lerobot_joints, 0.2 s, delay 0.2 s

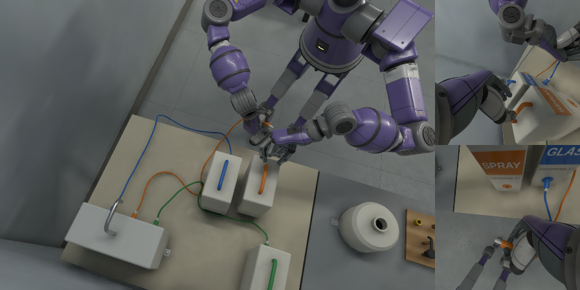R joints 113 21 -107 88 112 -68 62, 398 32 903, -82 19 -54, 57 13 -81, 3, tips 19 34 106, 18 58 108, 6 45 63, -10 43 56. L joints 87 52 -50 115 59 -63 -16, 571 152 1055, 51 15 -84, -45 89 -11, 31, tips 15 -24 124, 24 -70 126, 6 -69 125, -10 -40 66. Torso joints 434. Base. Camera 942 205 1840, -34 -24 -91, -67 74 5
{"right_j1.pos": 113.5, "right_j2.pos": 20.8, "right_j3.pos": -106.7, "right_j4.pos": 88.0, "right_j5.pos": 112.3, "right_j6.pos": -68.1, "right_j7.pos": 62.5, "right_grip.pos": 3, "right_thumb_x.pos": 19.4, "right_thumb_y.pos": 33.9, "right_thumb_z.pos": 105.7, "right_index_x.pos": 18.4, "right_index_y.pos": 57.6, "right_index_z.pos": 107.7, "right_middle_x.pos": 6.2, "right_middle_y.pos": 45.4, "right_middle_z.pos": 62.9, "right_ring_x.pos": -9.8, "right_ring_y.pos": 42.8, "right_ring_z.pos": 55.8, "left_j1.pos": 87.1, "left_j2.pos": 52.1, "left_j3.pos": -50.3, "left_j4.pos": 114.8, "left_j5.pos": 59.4, "left_j6.pos": -63.1, "left_j7.pos": -16.5, "left_grip.pos": 32, "left_thumb_x.pos": 14.8, "left_thumb_y.pos": -23.8, "left_thumb_z.pos": 124.2, "left_index_x.pos": 24.1, "left_index_y.pos": -70.0, "left_index_z.pos": 125.5, "left_middle_x.pos": 6.2, "left_middle_y.pos": -69.4, "left_middle_z.pos": 125.1, "left_ring_x.pos": -10.0, "left_ring_y.pos": -40.3, "left_ring_z.pos": 65.9, "t1.pos": 433.9, "forward.pos": 0.0, "left.pos": 0.0, "turn_left.pos": 0.0}

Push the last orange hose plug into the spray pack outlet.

{"right_j1.pos": 113.6, "right_j2.pos": 21.0, "right_j3.pos": -107.1, "right_j4.pos": 88.7, "right_j5.pos": 110.8, "right_j6.pos": -65.5, "right_j7.pos": 68.8, "right_grip.pos": 0, "right_thumb_x.pos": 21.4, "right_thumb_y.pos": 53.1, "right_thumb_z.pos": 94.6, "right_index_x.pos": 23.0, "right_index_y.pos": 37.8, "right_index_z.pos": 93.8, "right_middle_x.pos": 6.2, "right_middle_y.pos": 45.5, "right_middle_z.pos": 63.0, "right_ring_x.pos": -9.8, "right_ring_y.pos": 42.8, "right_ring_z.pos": 55.7, "left_j1.pos": 87.1, "left_j2.pos": 52.1, "left_j3.pos": -50.4, "left_j4.pos": 114.8, "left_j5.pos": 59.4, "left_j6.pos": -63.1, "left_j7.pos": -16.5, "left_grip.pos": 32, "left_thumb_x.pos": 14.6, "left_thumb_y.pos": -23.4, "left_thumb_z.pos": 124.8, "left_index_x.pos": 24.2, "left_index_y.pos": -70.2, "left_index_z.pos": 125.6, "left_middle_x.pos": 6.1, "left_middle_y.pos": -69.6, "left_middle_z.pos": 125.1, "left_ring_x.pos": -10.0, "left_ring_y.pos": -40.3, "left_ring_z.pos": 66.0, "t1.pos": 433.8, "forward.pos": 0.0, "left.pos": -0.1, "turn_left.pos": 0.0}
